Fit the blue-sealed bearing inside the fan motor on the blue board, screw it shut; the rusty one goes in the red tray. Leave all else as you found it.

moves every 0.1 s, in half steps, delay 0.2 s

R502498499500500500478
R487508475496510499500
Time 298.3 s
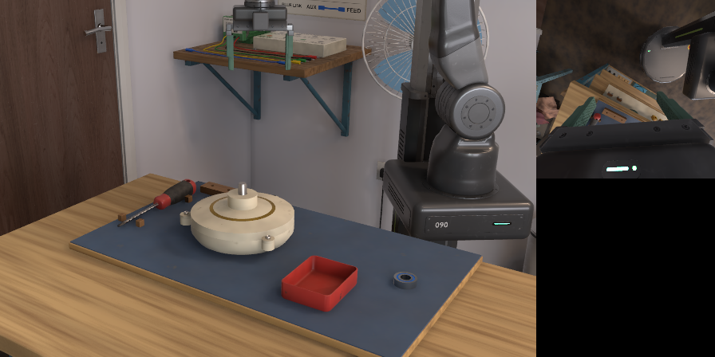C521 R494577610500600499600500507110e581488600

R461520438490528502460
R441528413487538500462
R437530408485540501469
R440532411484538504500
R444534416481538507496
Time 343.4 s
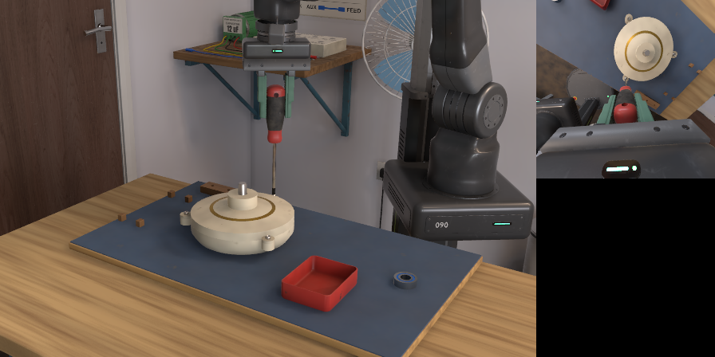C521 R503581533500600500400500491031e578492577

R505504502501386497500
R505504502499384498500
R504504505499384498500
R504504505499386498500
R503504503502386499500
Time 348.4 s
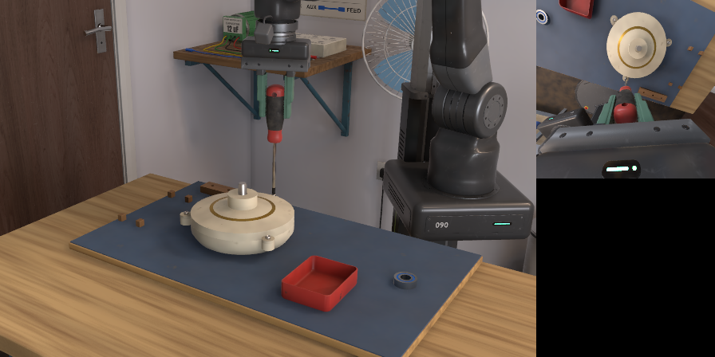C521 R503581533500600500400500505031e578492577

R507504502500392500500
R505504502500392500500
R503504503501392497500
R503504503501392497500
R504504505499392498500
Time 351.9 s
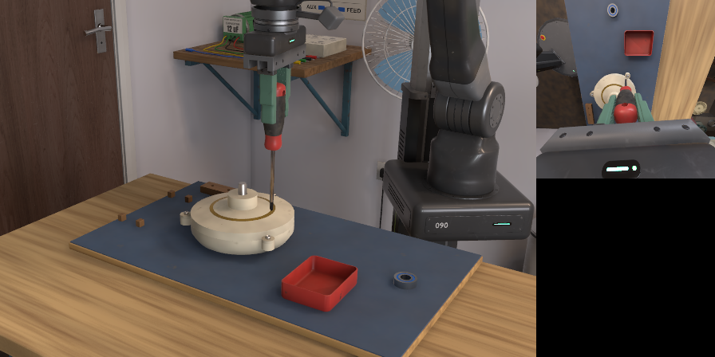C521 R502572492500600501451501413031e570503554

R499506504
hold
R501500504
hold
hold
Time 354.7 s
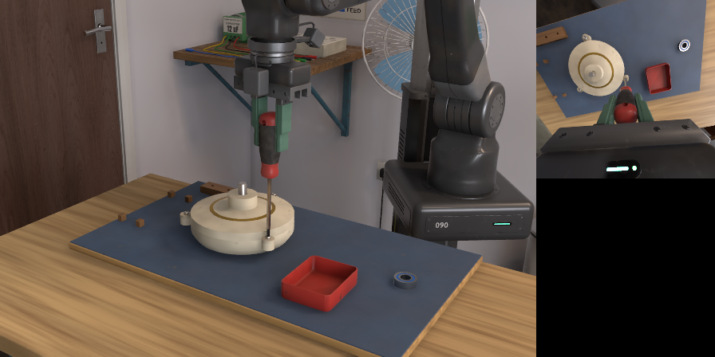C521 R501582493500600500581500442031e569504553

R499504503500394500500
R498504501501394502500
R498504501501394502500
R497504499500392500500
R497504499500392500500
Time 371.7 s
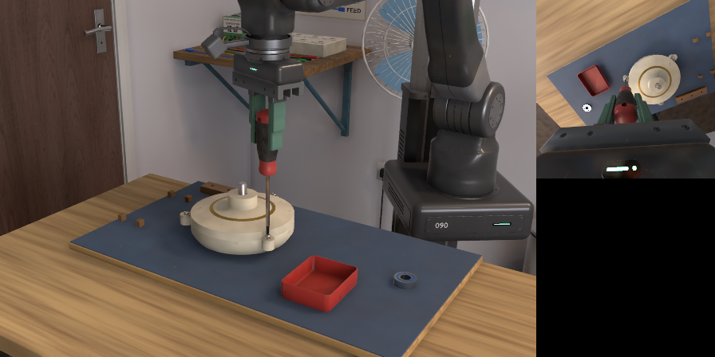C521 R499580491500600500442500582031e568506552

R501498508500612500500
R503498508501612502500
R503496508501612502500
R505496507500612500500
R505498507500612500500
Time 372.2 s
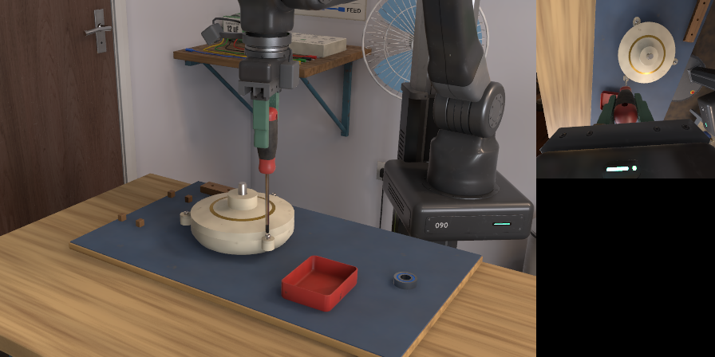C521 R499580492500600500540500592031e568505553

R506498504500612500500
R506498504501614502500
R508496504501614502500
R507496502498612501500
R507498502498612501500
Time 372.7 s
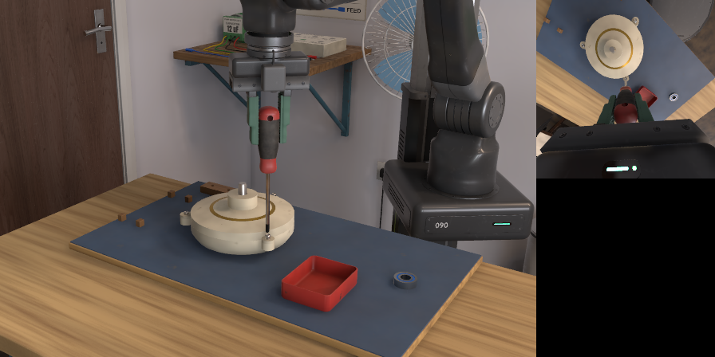C521 R500580493500600501600500508031e568505553

R506498500500612500500
R506498498500612500500
R504498499500614500500
R504498499499614503500
R504498499499612503500
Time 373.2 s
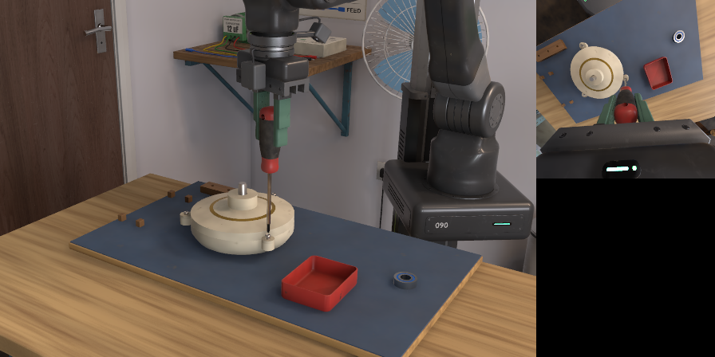C521 R501580493501600500564500423031e569504553

R504498499498612501500
R501498497500612500500
R501500497500612500500
R501504497498606501500
R500508500499566503500
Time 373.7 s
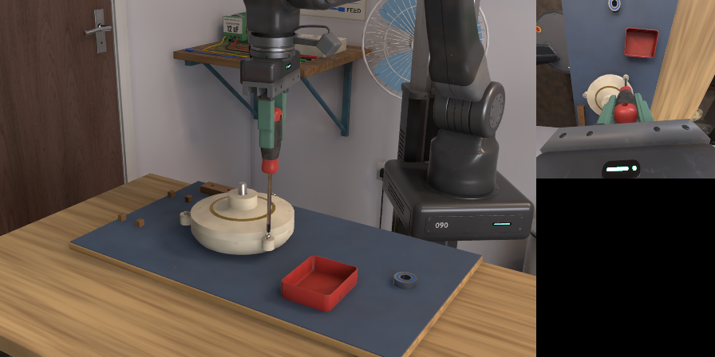C521 R501580492501600500454501411031e569505553

R501510502
R503506501500504500500
hold
hold
hold
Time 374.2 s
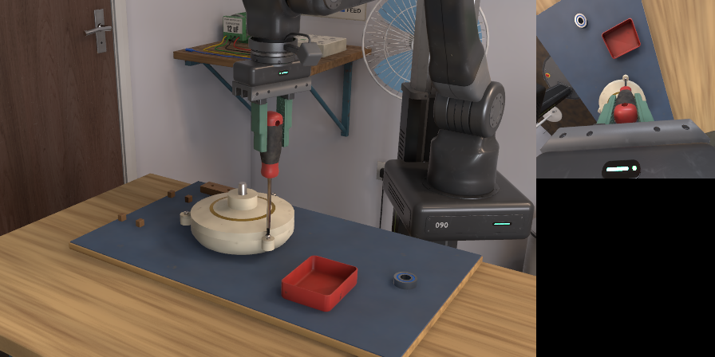C521 R501582491500600500422500437031e569505552

R503504503499450498500
R504504505499404498500
R504504505499388498500
R504504505500386500500
R502504506500384500500
R500504506500384500500
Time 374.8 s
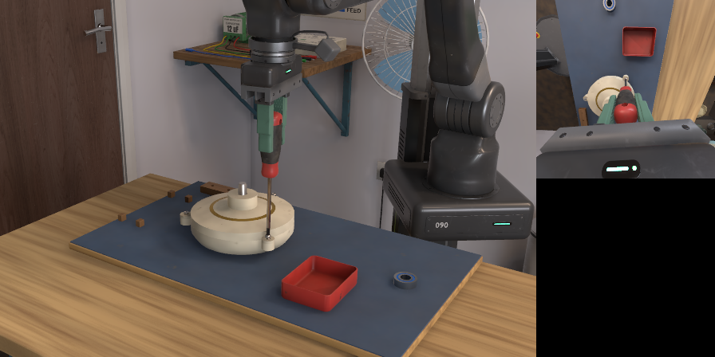C521 R501582492500600500458500409031e569505553

R500504506500386500500
R500504506500386500500
R498504505500384500500
R497504503500384500500
R496504501500386500500
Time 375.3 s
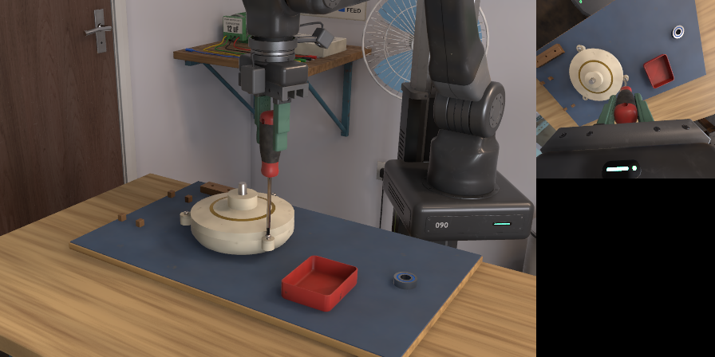C521 R501582493500600500568500426031e569504553

R498504501501386502500
R498504501501384502500
R498504501500384500500
R496504499500386500500
R497504499500386500500
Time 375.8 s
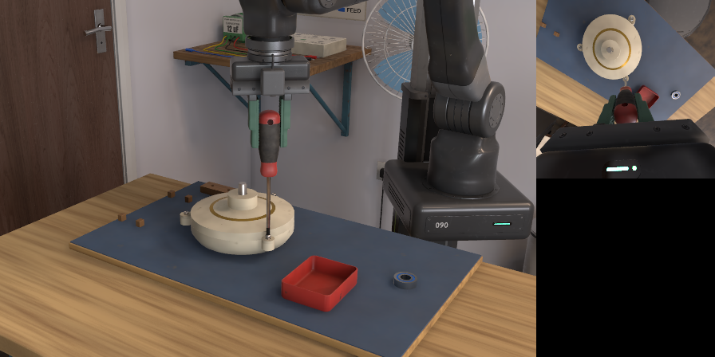C521 R500582493500600500597500524031e568505553

R499504498498386501500
R501504496498384501500
R501504496498384501500
R501504496500386500500
R503504497498386501500
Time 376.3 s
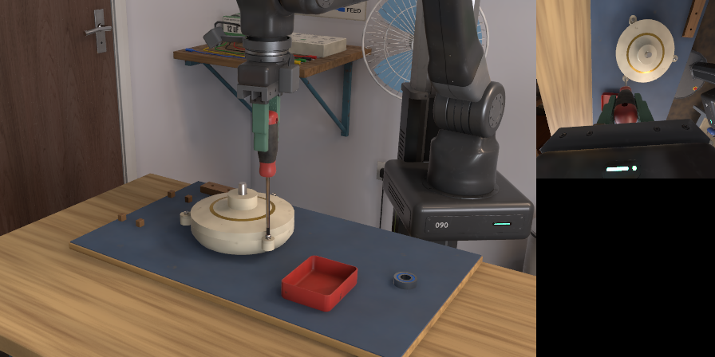C521 R499582492500600500525500597031e568505552

R503502497498392501500
R504494499498432501500
R502486499498482501500
R501486502498542501500
R500492506498590501500
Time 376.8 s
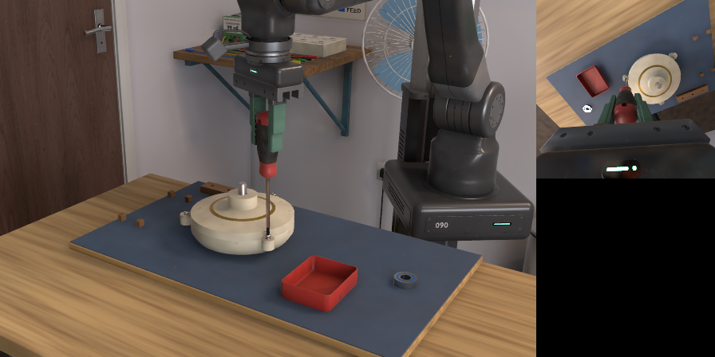C521 R499582491500600501440500580031e568506552

R500496506500610500500
R501498508500612500500
R503498508500612500500
R503496508501612502500
R505498507501612502500
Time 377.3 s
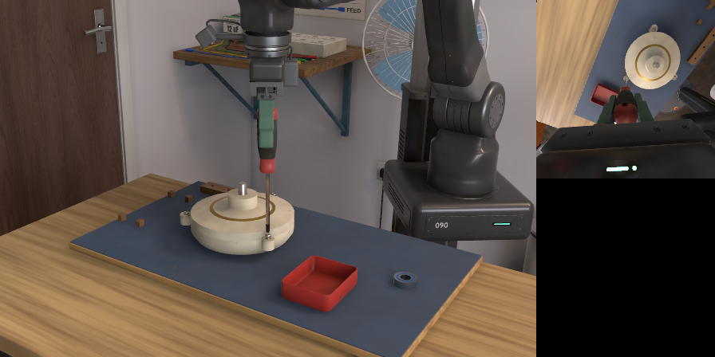C521 R499580492500600500499500600031e568505552

R506498506500612500500
R506498504500612500500
R504498505500614500500
R506498504498614501500
R507496502499612503500
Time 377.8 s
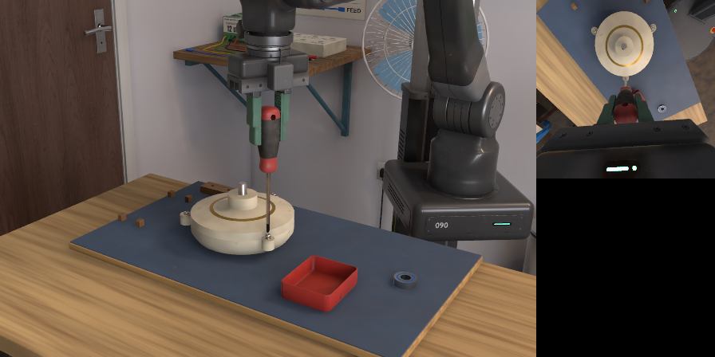C521 R500580493500600500592500540031e568505553

R507496502501612502500
R506498500500612500500
R506498498498612501500
R506498498498612501500
R506498498500614500500
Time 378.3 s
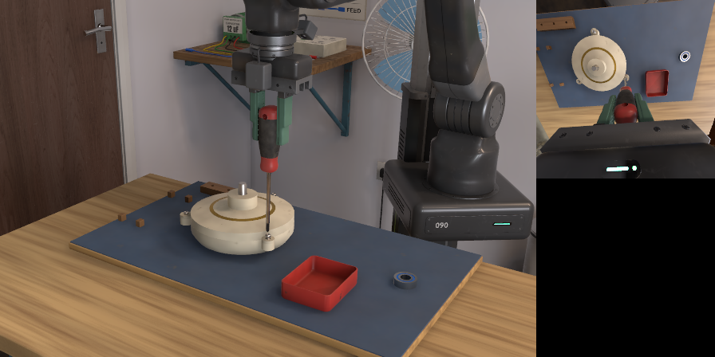C521 R501580493500600501585500447031e569504554

R504498499500614500500
R501498497498612501500
R501498497498612501500
R501500497500612500500
R499504498501604502500
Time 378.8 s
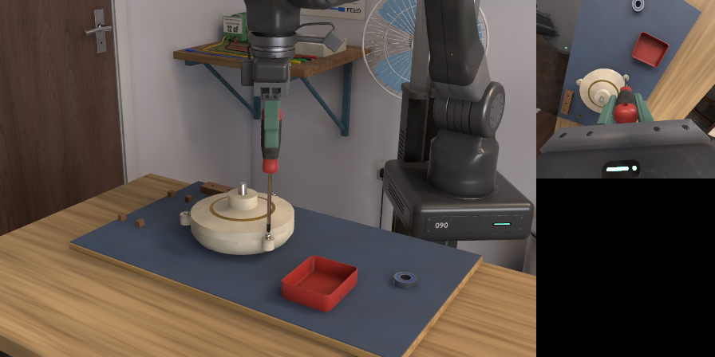C521 R501580492500600500484500401031e569504553

R500508500501566502500
R503510503498524501500
R503506503
hold
hold
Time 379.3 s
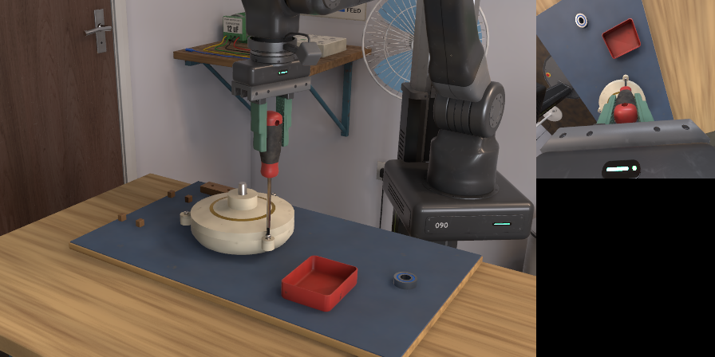C521 R501581491500600501423500436031e569505552

hold
R503504503499452498500
R504504505499404498500
R504504505500386500500
R504504505500386500500
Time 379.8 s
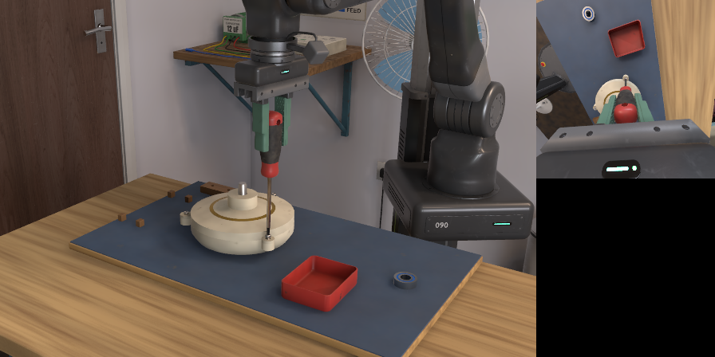C521 R501582492500600500440500420031e569505552

R502504506500386500500
R500504506499384498500
R500504506500384500500
R499504504500386500500
R499504503500386500500
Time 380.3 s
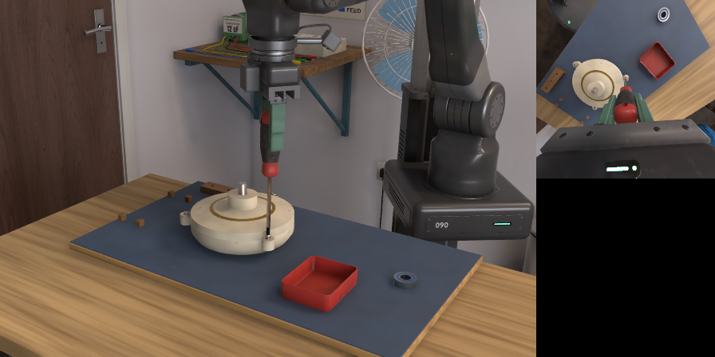C521 R501581493501600500541500409031e569504553

R497504503500384500500
R499504503500384500500
R498504501500386500500
R498504501500386500500
R497504499500384500500
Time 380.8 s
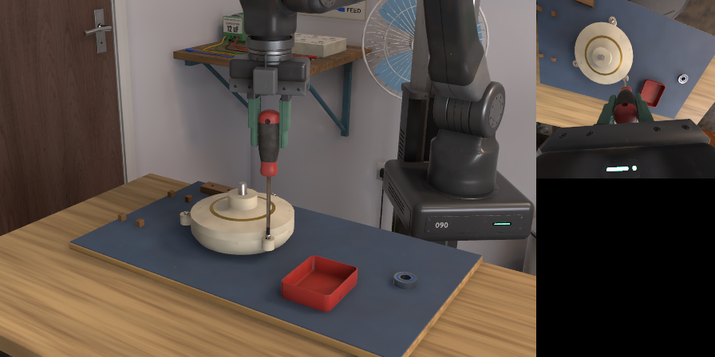C521 R500581493501600500598499482031e568505553

R497504499500384500500
R497504499498386501500
R499504498498386501500
R499504496500384500500
R501504496500384500500
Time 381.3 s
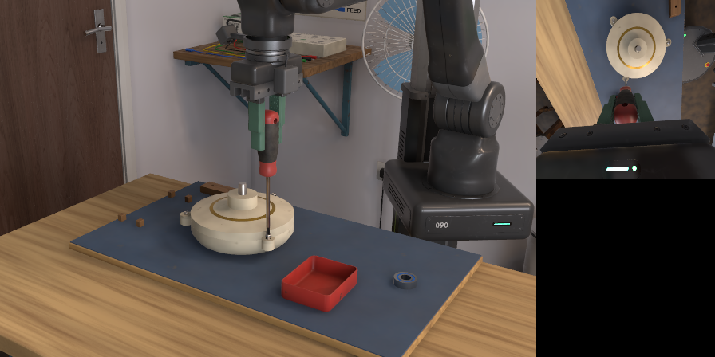C521 R499581493500600500555500584031e568505553

R501504496498386501500
R503504497498386501500
R503502497498392501500
R504494499498432501500
R502486499498484501500
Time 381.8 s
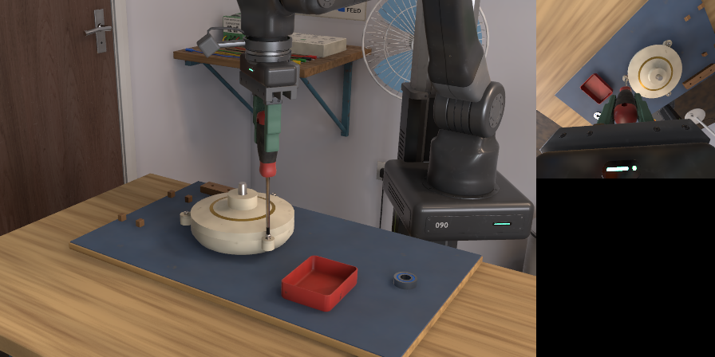C521 R499581492500600500462500593031e568506552

R501486502498542501500
R500492506500588500500
R500496506500608500500
R500498506500612500500
R503498508500612500500
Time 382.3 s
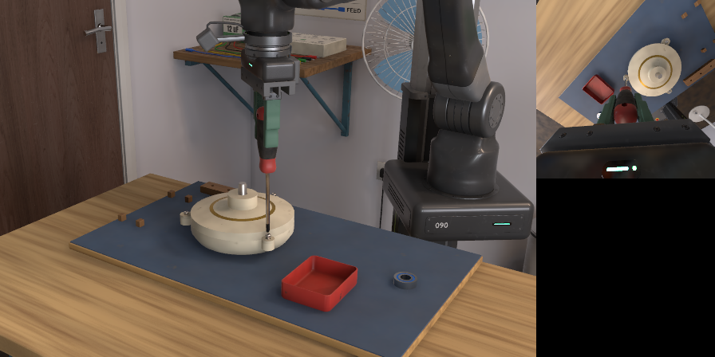C521 R499580492500600500477500597031e568505552

R503498508501612502500
R505498507501614502500
R506498506498614501500
R506496506498612501500
R506496504500612500500
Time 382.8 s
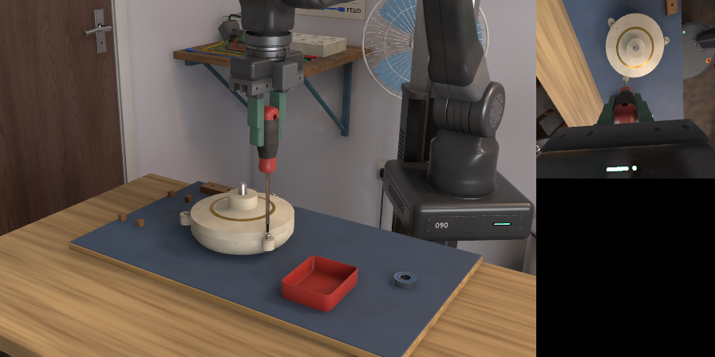C521 R499580493500600500575500566031e568505553

R505498502500612500500
R507498502500612500500
R507498502500612500500
R506498500501614502500
R506498500501614502500
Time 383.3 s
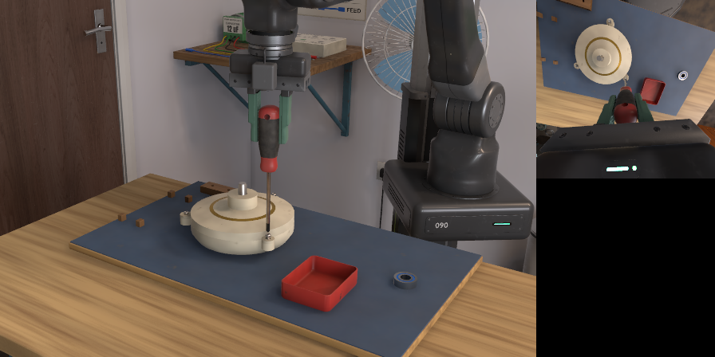C521 R500580493500600500597500477031e569504554

R506498500498612501500
R504498499498612501500
R503498497500612500500
R503498497500612500500
R501498497498614501500
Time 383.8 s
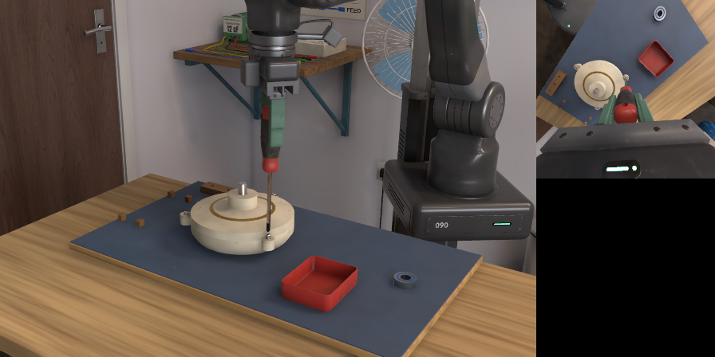C521 R501580492500600500516500401031e569504553

R499500498499614503500
R499502498501604502500
R502508499500564500500
R503510501498524501500
R503506503
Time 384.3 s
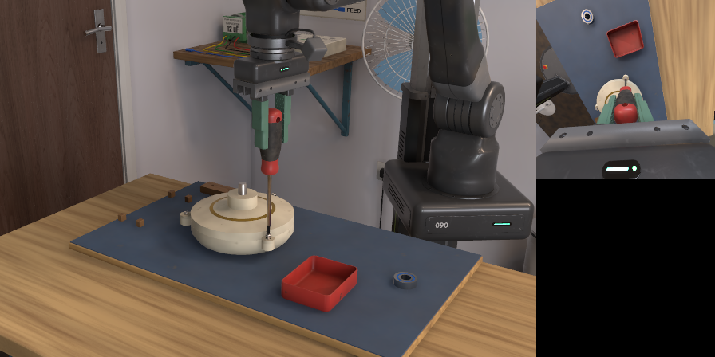C521 R501581491500600500426501433031e569505552

hold
hold
R503504503499450498500
R504504505499402498500
R504504505499386498500
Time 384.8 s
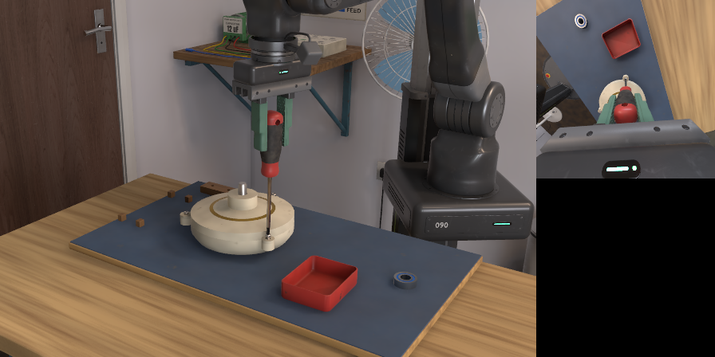C521 R501581491500600500425500433031e569505552

R502504506500386500500
R502504506500384500500
R500504506500384500500
R499504504500384500500
R499504504500384500500
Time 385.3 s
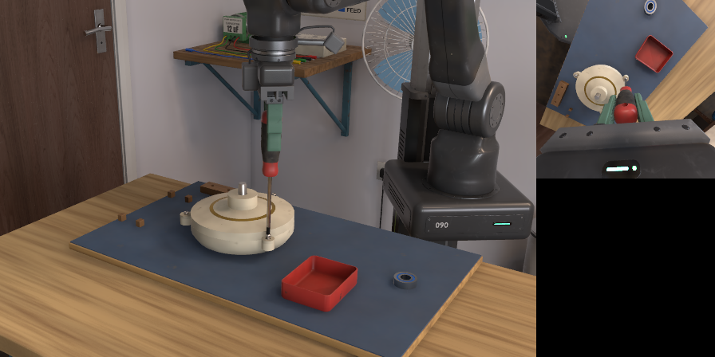C521 R501581492500600500522500402031e569504553

R499504503500384500500
R497504503500384500500
R497504503500384500500
R496504501500384500500
R497504499500384500500
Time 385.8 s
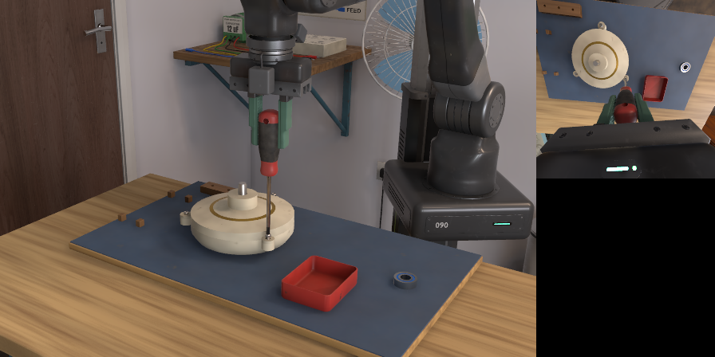C521 R500581493501600500596500473031e569505553

R497504499498384501500
R497504499498384501500
R499504498498384501500
R499504496500384500500
R501504496500384500500
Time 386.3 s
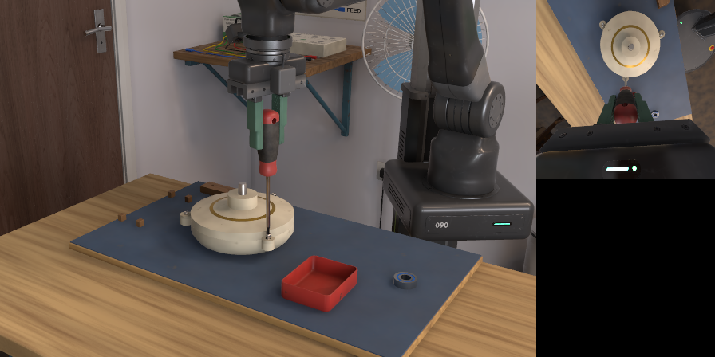C521 R499581493500600500569500572031e568505553

R501504496498384501500
R503504497497390499500
R501504497497430499500
R502504499
hold
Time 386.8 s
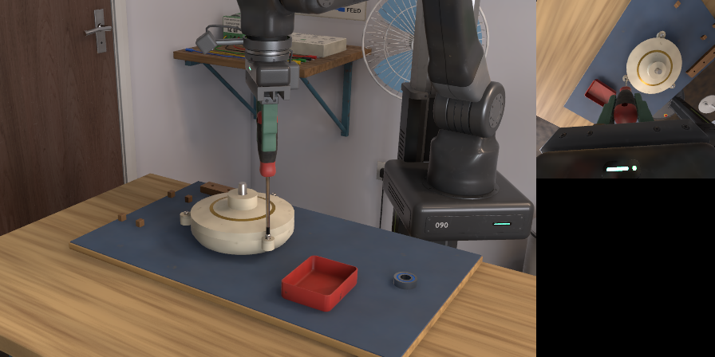C521 R499581492500600500481500598031e568506552

R503504501498498501500
hold
R502502499
R502488499
R503474501498508501500
